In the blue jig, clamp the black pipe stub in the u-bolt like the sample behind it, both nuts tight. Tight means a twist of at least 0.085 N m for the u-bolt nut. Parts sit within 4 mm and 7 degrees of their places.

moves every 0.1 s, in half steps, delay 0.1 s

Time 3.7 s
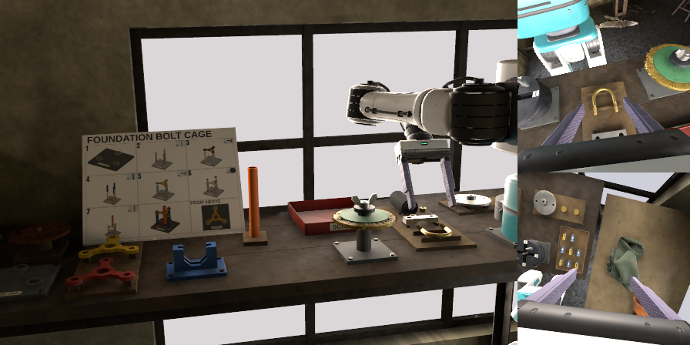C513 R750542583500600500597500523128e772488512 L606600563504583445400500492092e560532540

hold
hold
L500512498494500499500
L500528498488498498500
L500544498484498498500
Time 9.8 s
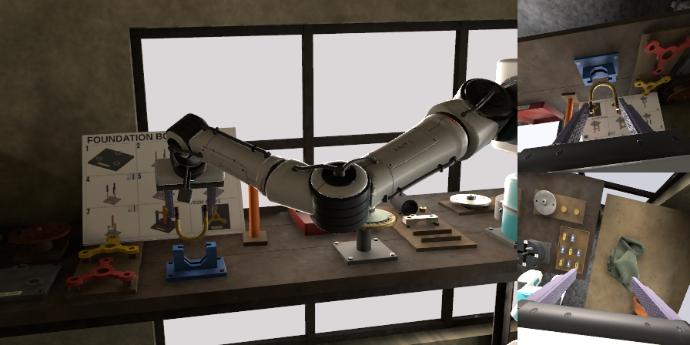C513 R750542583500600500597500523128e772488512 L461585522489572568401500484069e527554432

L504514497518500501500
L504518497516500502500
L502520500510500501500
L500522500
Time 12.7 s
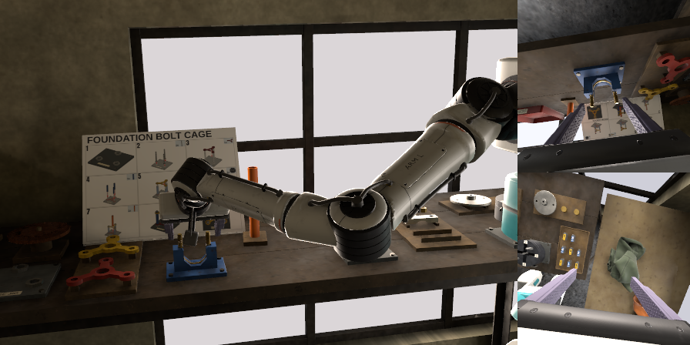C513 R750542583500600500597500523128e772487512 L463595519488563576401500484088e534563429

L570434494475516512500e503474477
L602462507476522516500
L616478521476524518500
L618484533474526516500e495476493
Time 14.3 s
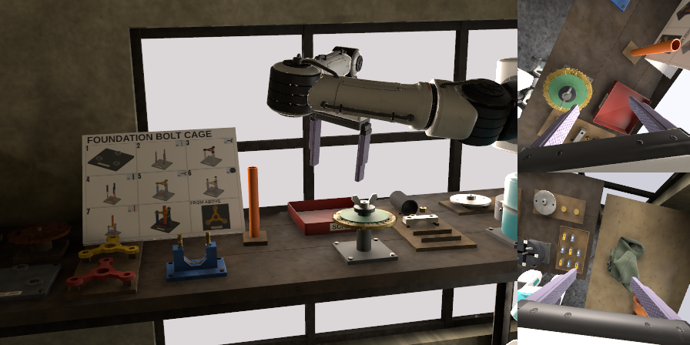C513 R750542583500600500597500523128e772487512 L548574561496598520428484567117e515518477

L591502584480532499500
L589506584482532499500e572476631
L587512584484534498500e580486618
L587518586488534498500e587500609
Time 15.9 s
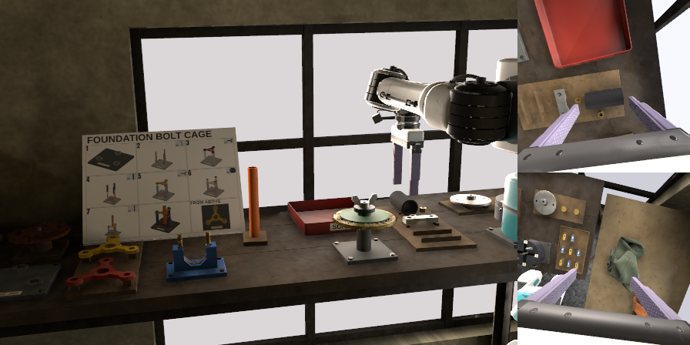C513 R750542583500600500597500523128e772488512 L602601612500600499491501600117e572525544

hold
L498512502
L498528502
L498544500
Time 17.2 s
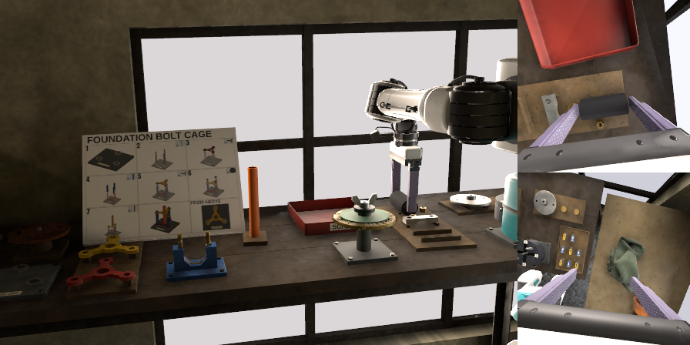C513 R750542583500600500597500523128e772488512 L602613612500600500491500600117e572532545

L500500500500500500460
L500500500500500500490
L500500500500500500490
L500500500500500500490
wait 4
L500484500
Re500500500 L500464500e492472499
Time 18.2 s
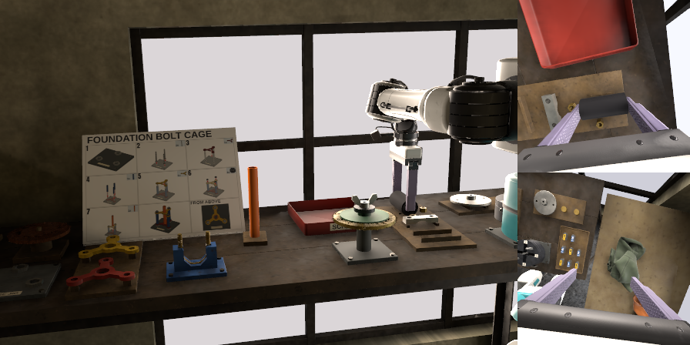C513 R750542583500600500597500523128e772488512 L602613612500600500491500600100e572532545

L495428497e487454496
L490402489500498500500e476442489
L474394474
L455402454
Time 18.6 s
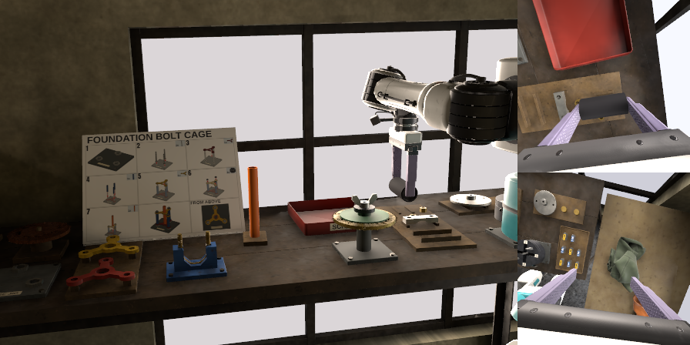C513 R750542583500600500597500523128e772488512 L601599611500600500491500600100e569523543

L438418436500498498500
L428436426e406458441
L422454421498498500500e409468430
L417466417e414480426
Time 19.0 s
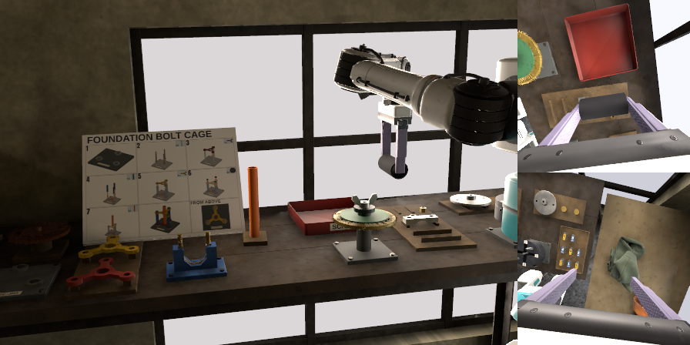C513 R750542583500600500597500523128e772488512 L590583601500600501490499599100e550512533

L413476416e417490419
L411482418498498500500e423500414
L407490419e430506411
L406494421e438512408
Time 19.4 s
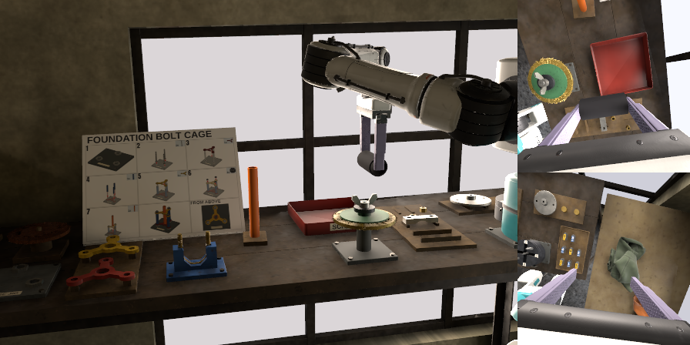C513 R750542583500600500597500523128e772488512 L572576583500600501489499599100e532509515

L406498423498498500500e446518407
L404502425e454522406
L402506427e462526407
L401508430498498500500e471530409
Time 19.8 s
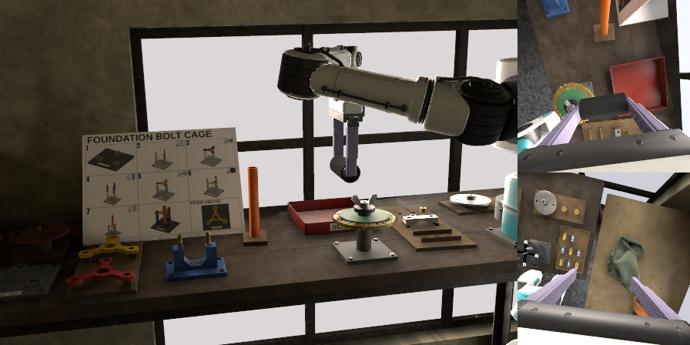C513 R750542583500600500597500523128e772488512 L549575564500600501488499599100e519513494

L399510434e480530416
L400510436e484534421
L398512438500498500500e491530425
L394514441
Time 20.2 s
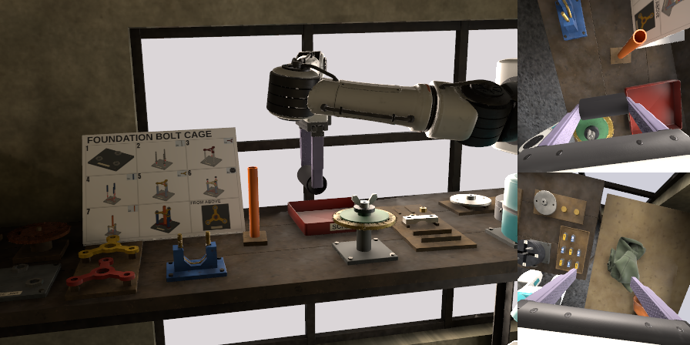C513 R750542583500600500597500523128e772488512 L529578550500600500487500599100e514521475

L395514445
L393516447498498502500
L392516451
L390518455
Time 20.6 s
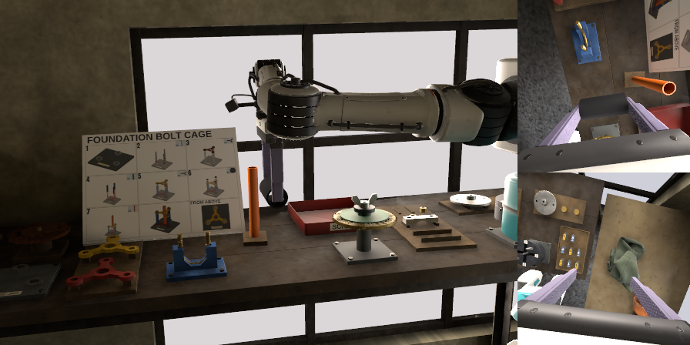C513 R750542583500600500597500523128e772488512 L503582536501600500485500599100e514526462

L389518460500498502500
L388518464
L392518469500498502500
L401518476
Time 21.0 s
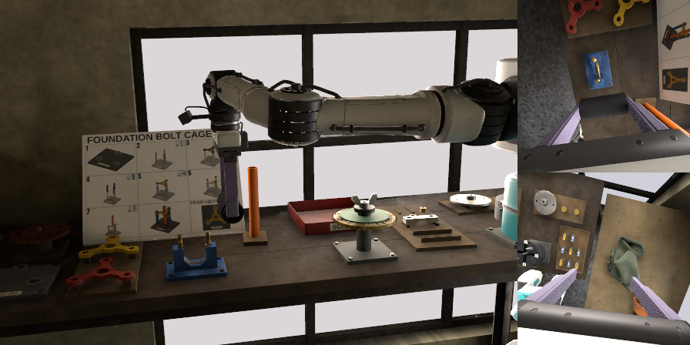C513 R750542583500600500597500523128e772488512 L482586527501600500484500599100e514527461

L427512484
L454504493
L478500499
hold
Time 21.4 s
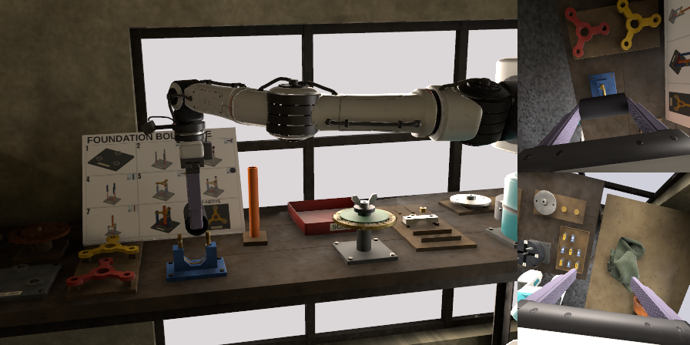C513 R750542583500600500597500523128e772488512 L463590522501600500484500599100e514526467

hold
hold
L502514500
L502532502
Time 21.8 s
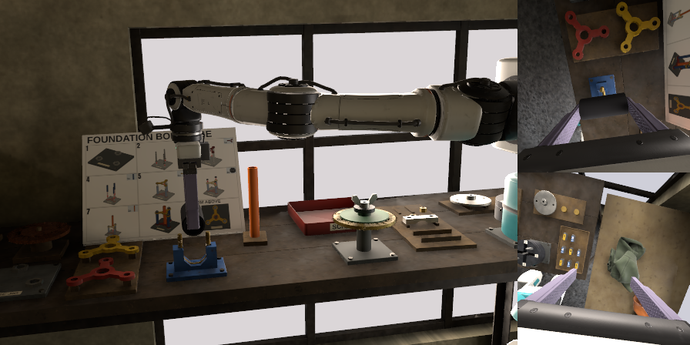C513 R750542583500600500597500523128e772488512 L462590522500600500484500599100e514526467

L500550500
L500560500e503504504
L500558500e501504506
L500548502e501506506
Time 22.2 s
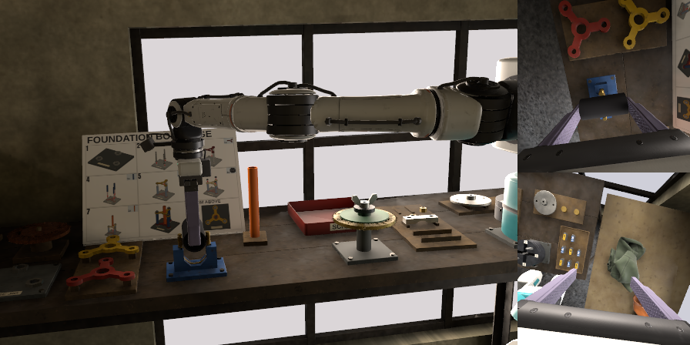C513 R750542583500600500597500523128e772487512 L462601522500600500484500599100e514528468

L502536500e501504506
L500522500
L500508500
hold
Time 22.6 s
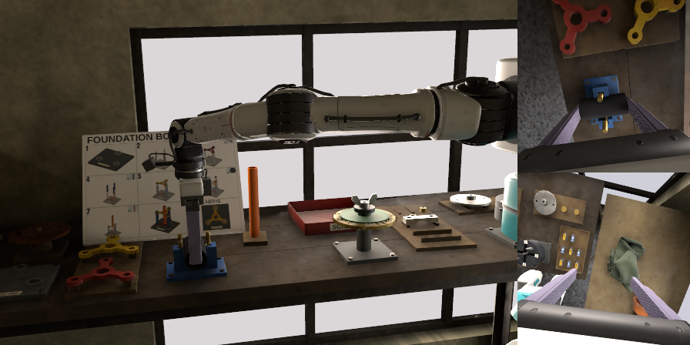C513 R750542583500600500597500523128e772487512 L462610522500600500484500599100e513528469

hold
hold
L500500500500502500516
hold
L500500500500500500500
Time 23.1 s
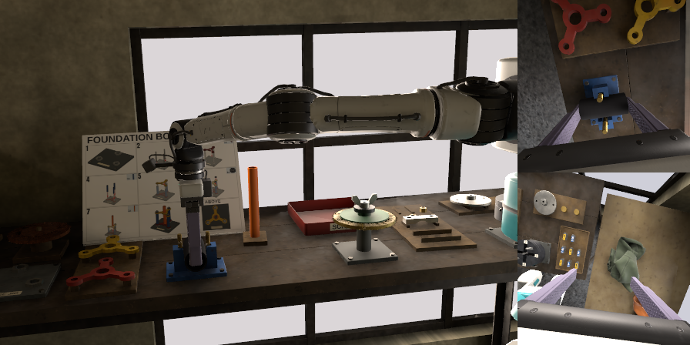C513 R750542583500600500597500523128e772488512 L462610522500600500484500599100e513529469

hold
hold
hold
hold
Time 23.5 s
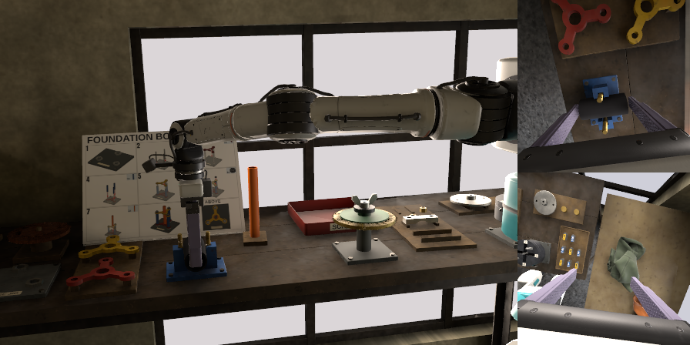C513 R750542583500600500597500523128e772488512 L462610522500600500484500599116e513529469

hold
L502484500
L504462501
L512432502500502500500
L525410504500506500488
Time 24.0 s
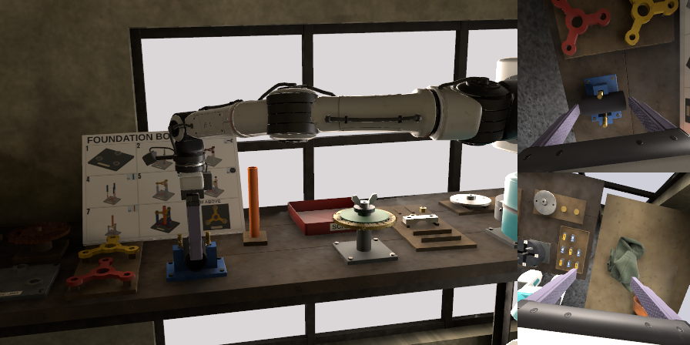C513 R750542583500600500597500523128e772488512 L462605522500600500485500599116e514528468

L560420507500518500500
L595442514498528500500
L612462520498534498500
L619472525500536498500
